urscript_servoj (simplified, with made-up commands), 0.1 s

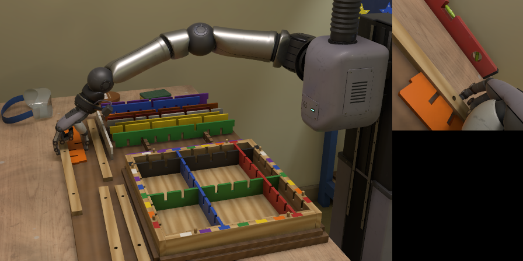R joints 102 25 47 48 -65 -36 16, 703 -209 28, -3 0 -100, 100 4 -3, 40, tips 13 4 104, 12 75 104, 5 37 55, -8 35 49. Torso joints 759. Base. Camera 751 1098 636, -26 -88 -40, -96 29 0
servoj([1.7787, 0.4446, 0.8144, 0.8368, -1.1313, -0.6346, 0.2857])
rq_move(129)
set_thumb([0.013, 0.004, 0.104])
set_index([0.012, 0.075, 0.104])
set_middle([0.005, 0.037, 0.055])
set_ring([-0.008, 0.035, 0.049])
set_torso([0.759])
set_base([0.000, 0.000, 0.0000])

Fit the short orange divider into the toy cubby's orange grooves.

servoj([1.7759, 0.4457, 0.8110, 0.8409, -1.1351, -0.6252, 0.2898])
rq_move(136)
set_thumb([0.013, 0.005, 0.104])
set_index([0.013, 0.072, 0.104])
set_middle([0.005, 0.038, 0.054])
